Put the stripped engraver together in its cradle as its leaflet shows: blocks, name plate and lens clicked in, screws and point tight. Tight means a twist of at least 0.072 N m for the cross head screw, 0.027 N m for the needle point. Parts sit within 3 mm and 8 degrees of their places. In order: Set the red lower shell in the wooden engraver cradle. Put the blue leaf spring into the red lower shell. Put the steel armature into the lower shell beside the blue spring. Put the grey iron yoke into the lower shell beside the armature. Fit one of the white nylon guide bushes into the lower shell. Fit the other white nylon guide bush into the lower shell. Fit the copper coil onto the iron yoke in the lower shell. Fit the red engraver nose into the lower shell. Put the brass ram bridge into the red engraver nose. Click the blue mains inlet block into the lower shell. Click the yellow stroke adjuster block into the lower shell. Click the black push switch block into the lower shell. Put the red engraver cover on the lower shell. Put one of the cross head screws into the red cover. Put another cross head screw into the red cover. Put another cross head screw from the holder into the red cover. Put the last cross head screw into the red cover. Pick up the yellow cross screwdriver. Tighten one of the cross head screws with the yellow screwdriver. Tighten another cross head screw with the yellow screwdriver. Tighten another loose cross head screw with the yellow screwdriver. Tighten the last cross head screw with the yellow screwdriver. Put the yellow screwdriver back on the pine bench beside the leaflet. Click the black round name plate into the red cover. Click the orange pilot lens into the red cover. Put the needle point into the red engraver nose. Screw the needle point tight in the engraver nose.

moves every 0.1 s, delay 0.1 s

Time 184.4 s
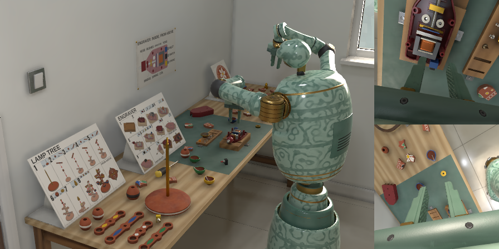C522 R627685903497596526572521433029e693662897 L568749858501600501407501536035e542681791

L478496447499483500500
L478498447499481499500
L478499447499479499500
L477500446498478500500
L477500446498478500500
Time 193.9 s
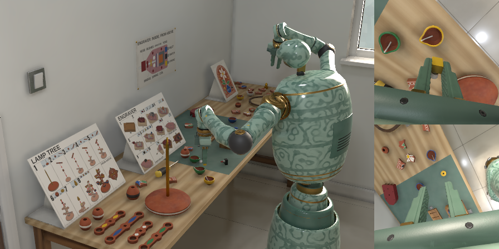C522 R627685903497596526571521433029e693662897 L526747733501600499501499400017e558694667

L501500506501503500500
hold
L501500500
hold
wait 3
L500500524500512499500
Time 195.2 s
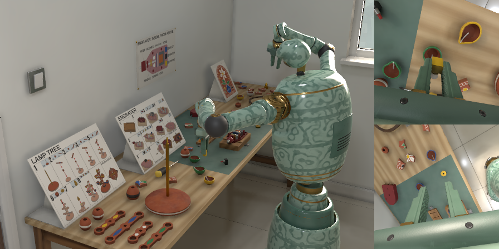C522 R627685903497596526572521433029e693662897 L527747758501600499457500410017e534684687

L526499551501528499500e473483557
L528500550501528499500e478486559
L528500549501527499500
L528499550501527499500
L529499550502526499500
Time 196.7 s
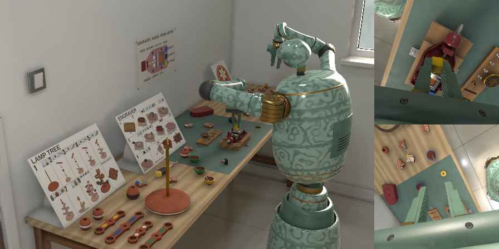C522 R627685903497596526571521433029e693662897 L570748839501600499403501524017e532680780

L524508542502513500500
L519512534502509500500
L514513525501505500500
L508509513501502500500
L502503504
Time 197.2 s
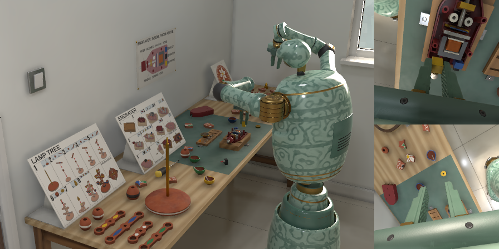C522 R627685903497596526571521433029e693662897 L582753860502600500410502543017e548687797

hold
hold
hold
hold
L501500500500501500500
L501501500
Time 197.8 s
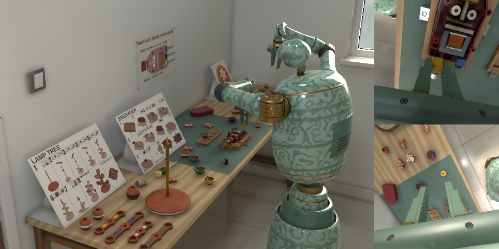C522 R627685903497596526571521433029e693662897 L582753861501600500410501543017e549688797

L501505499
L500508499
L500511499
L500512500
L501510500
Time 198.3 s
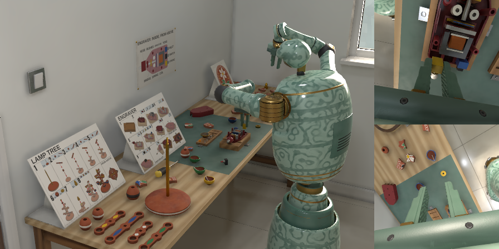C522 R627685903497596526571521433029e693662897 L582758861501600500410501544017e550692797

L501506500
L500503499
hold
hold
hold
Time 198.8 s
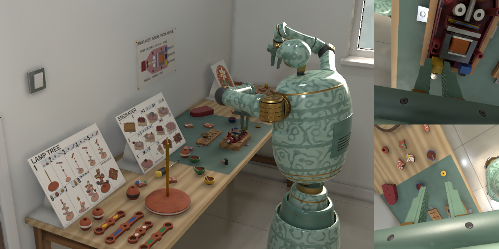C522 R627685903497596526572521433029e693662897 L582760861501600500410501544017e550693797

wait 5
L500501499501501500500
L500503499
L500503499
L500502500
L501502500
L501502500
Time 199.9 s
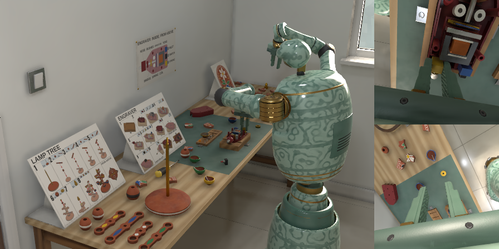C522 R627685903497596526572521433029e693662897 L582762861502600501411501545017e550694797

L500502500
L500502499
L500502499
L500502499
L500502500
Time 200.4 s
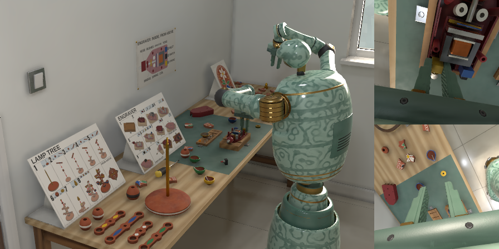C522 R627685903497596526571521433029e693662897 L582763861502600501411501545017e550695797

hold
hold
hold
L501502499
L501504499
L501506499
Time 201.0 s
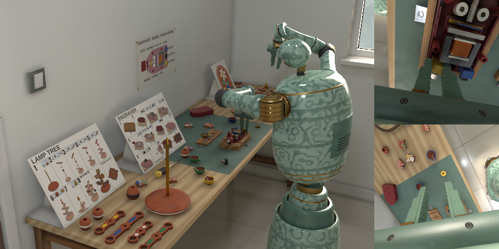C522 R627685903497596526572521433029e693662897 L582764861501600502411500545017e550695797

L500508499
L500509499
L500510499
hold
L500509499
L500505499
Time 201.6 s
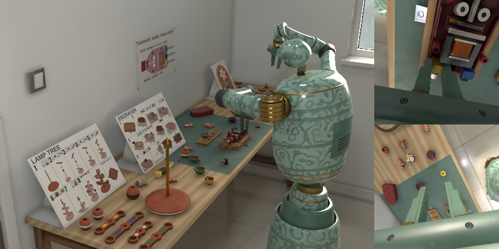C522 R627685903497596526571521433029e693662897 L582764861501600502411500545017e550695797

L500502499
L500500499
L500499499
L500498499
L500498499499500500500
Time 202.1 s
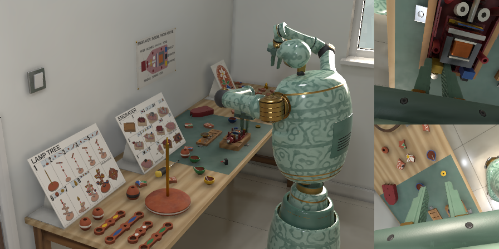C522 R627685903497596526571521433029e693662897 L582764861501600502411500545017e550695797

hold
hold
hold
L500499499499500501510
L500499499499500501505
hold
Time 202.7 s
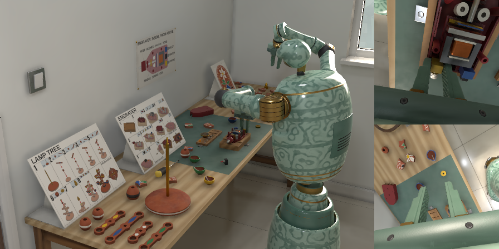C522 R627685903497596526572521433029e693662897 L582764861502600501411501545027e550695797

hold
L500498500
L500494500
L501490500
L501486499
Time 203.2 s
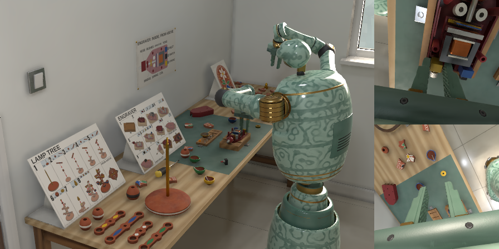C522 R627685903497596526572521433029e693662897 L582763861501600501411501545022e550694797

L500482499
L500480500
L500484500
hold
hold
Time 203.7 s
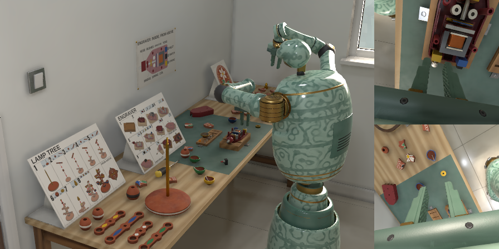C522 R627685903497596526571521433029e693662897 L582754861501600501411501545022e549689797

L500499500
hold
L498494493500502500513
L493486481500505500500
L487483468500509500500
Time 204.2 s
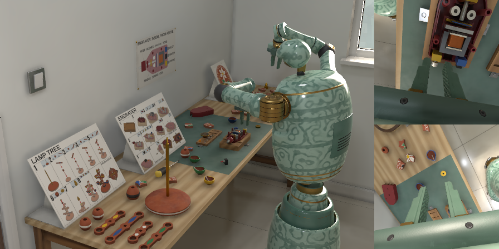C522 R627685903497596526571521433029e693662897 L582753860501600501411501546027e548688796

L483486457500513500500
L481491451500516500500
L480496448499518500500
L479499448499520500500
L479500448499522500500
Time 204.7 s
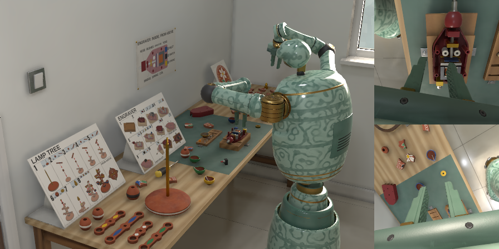C522 R627685903497596526572521433029e693662897 L573747837501600502425499567035e531684779

L480500448499522500500
L480500447498522500500
L480500447498521500500
L480500448499519501500
L481501450499517501500
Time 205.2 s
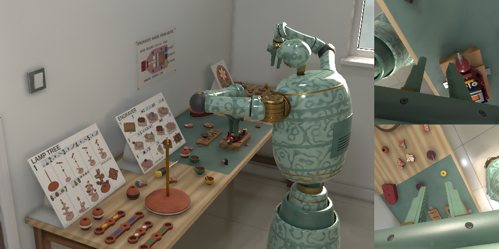C522 R627685903497596526572521433029e693662897 L562747809501600501457499590035e520686751

L482503452499515500500
L484506458499511500500
L487508466499507500500
L491507477
L496504490499501500500
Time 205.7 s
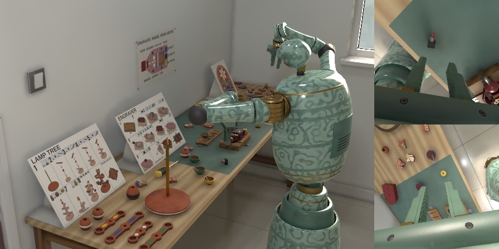C522 R627685903497596526572521433029e693662897 L553750785500600501481499598035e519690720

hold
hold
hold
L502514500500497500495
L503529501500495500500
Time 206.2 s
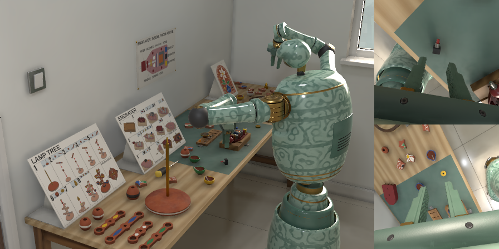C522 R627685903497596526572521433029e693662897 L552751784500600500481500598035e519690720

L503532501500496500500
L503526501500497501500
L502519500
L501515500
L501514500
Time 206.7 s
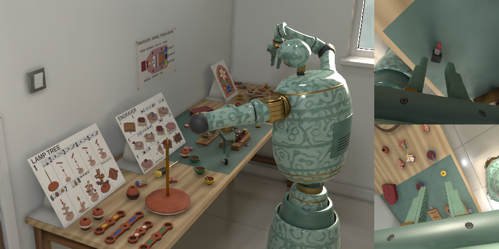C522 R627685903497596526572521433029e693662897 L553765784500600499475500597030e520698722

L501512500
L500507499
L500502499
hold
hold
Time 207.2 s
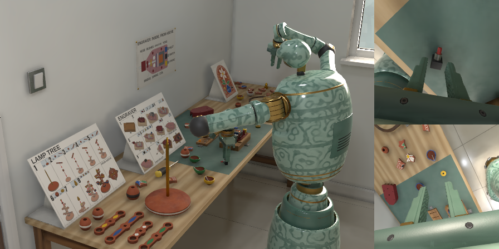C522 R627685903497596526572521433029e693662897 L553770784499600500475500597030e520701722

L500499500500500500497
hold
L500500500500500500497
hold
L501500500500500500497
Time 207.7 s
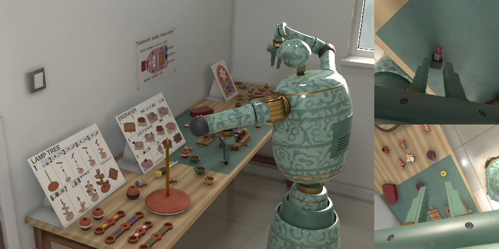C522 R627685903497596526572521433029e693662897 L553770784500600500475500597024e520701722

hold
L500499499500500500497
hold
L500499500501500500497
hold
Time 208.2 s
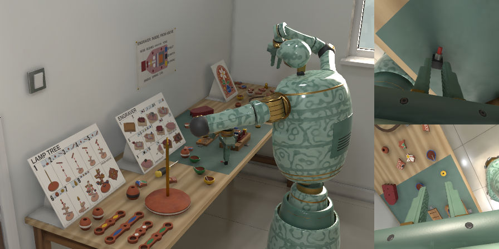C522 R627685903497596526572521433029e693662897 L553770784500600500475500597017e521701722

L500498500500500500497
L500490500
L500479500500500500497
L501468502500502500500
L502460506500505500500
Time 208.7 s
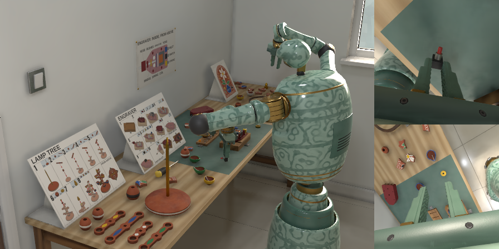C522 R627685903497596526572521433029e693662897 L553761785500600500476500597017e520697722

L505461518500515500500
L509467530499526500500
L511479537499531499500
L512490540500533499500
L512497538501533500500
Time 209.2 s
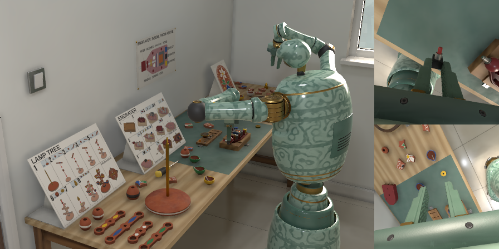C522 R627685903497596526571521433029e693662897 L558747800500600500521500598017e518690741

L511500536501533500500
L511500534501533499500e508514535
L511500533501533499500
L510500533501533500500
L510500533502533500500
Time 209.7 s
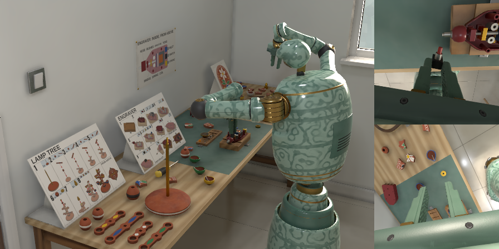C522 R627685903497596526572521433029e693662897 L563747817501600499570500571017e521695757

L511501533502533500500
L510500533501533500500
L510500534501533500500
L510500535502533500500
L511501537502533500500
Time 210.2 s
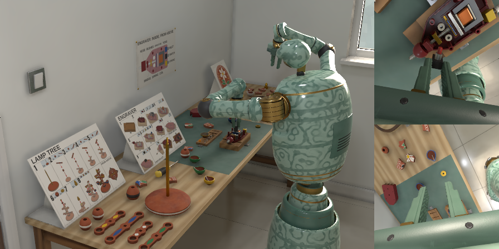C522 R627685903497596526572521433029e693662897 L569747836501600500599499517017e530700774

L512501539502533500500
L513502541502531500500e532515531
L512504541501527500500
L511508535501519500500
L508509528502511501500
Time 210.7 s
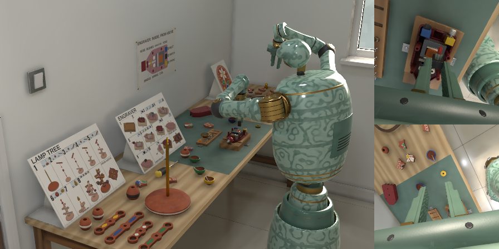C522 R627685903497596526571521433029e693662897 L575748857502600499592498462017e545706790

L504506516502505501500
hold
hold
hold
hold
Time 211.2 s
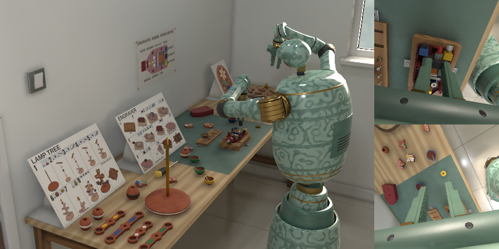C522 R627685903497596526572521433029e693662897 L577750863502600501589499455017e552708796

hold
L500500499500500501500
L499501499
L500504499500499501500
L500508499
L500511499
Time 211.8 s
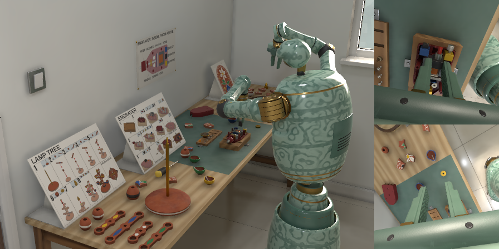C522 R627685903497596526571521433029e693662897 L576752863500600501590500456017e553709795

L500512500
L500512500
L501510500
L501505499
hold
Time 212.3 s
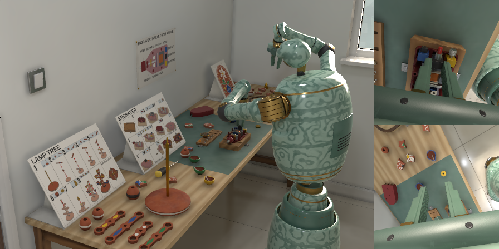C522 R627685903497596526571521433029e693662897 L576758863500600501590500456017e554713795

L500500500
L500500500
hold
L500501500499500500500
L499502500
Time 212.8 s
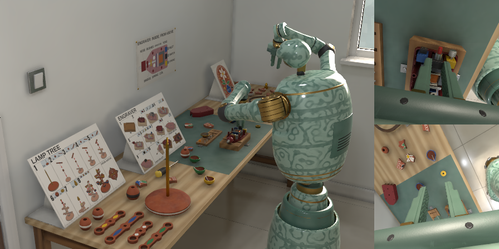C522 R627685903497596526571521433029e693662897 L576758863500600501590500456017e554713795

L500502500
L501502499
L501502499
L500502500
L500499500
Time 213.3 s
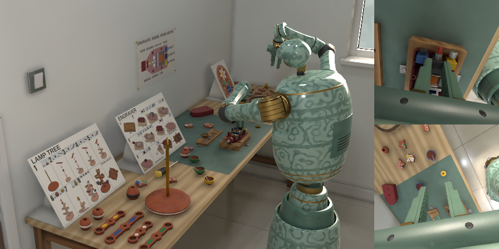C522 R627685903497596526572521433029e693662897 L576760863500600500590500456017e554713795

hold
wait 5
L500500500
hold
L501501500
hold
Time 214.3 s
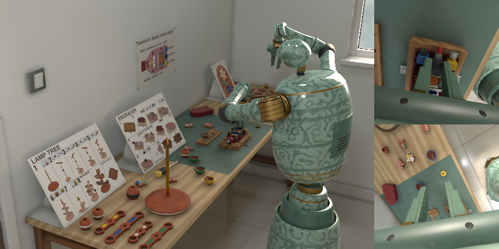C522 R627685903497596526572521433029e693662897 L576760863500600500590500456017e555714795

hold
L501500500
L500501499
L500501498
L500501498
L500501499
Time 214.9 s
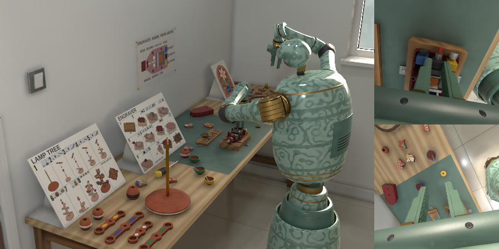C522 R627685903497596526572521433029e693662897 L576761863500600500590500456017e555714795

hold
L499501500
hold
L500501501
hold
hold
L500501500
L500502500
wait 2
L500500500
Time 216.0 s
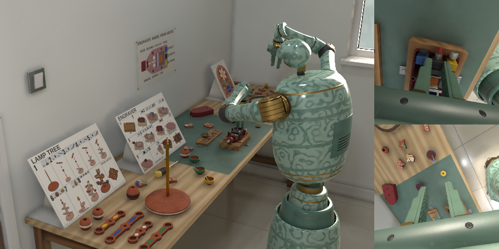C522 R627685903497596526572521433029e693662897 L576761863500600500590500456017e555714795

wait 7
L500500500500500500506
hold
hold
hold
hold
hold
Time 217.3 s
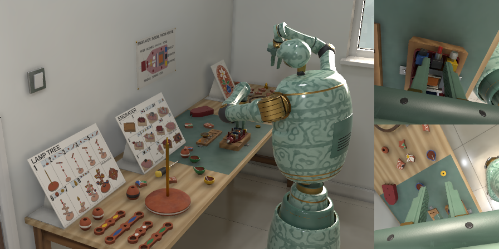C522 R627685903497596526572521433029e693662897 L576761863500600500590500456023e555714795

hold
L500498499
L500495499
L501495500
L501497500
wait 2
L500500499500500501477
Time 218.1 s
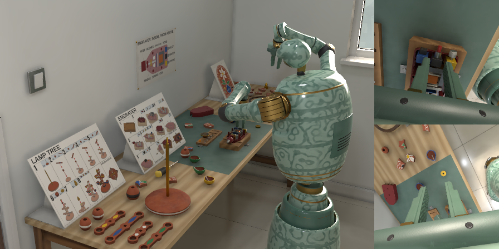C522 R627685903497596526571521433029e693662897 L576759863500600500590500456023e554713795

hold
L500499500
hold
hold
L501501499
L501504499
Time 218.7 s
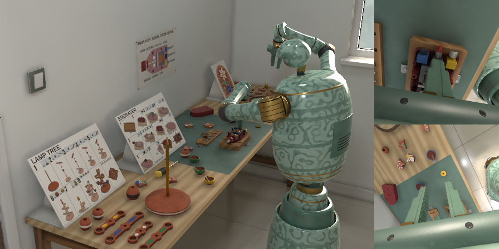C522 R627685903497596526572521433029e693662897 L576759863499600500590500456000e555713795

L500506499
L500506500
L500507500
L500510500
L500512499
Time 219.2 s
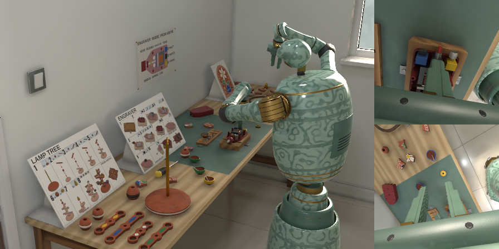C522 R627684903497596526572521433029e693662897 L576761863499600500590501456000e555714795

L500513500
hold
hold
L500509500
L500503499
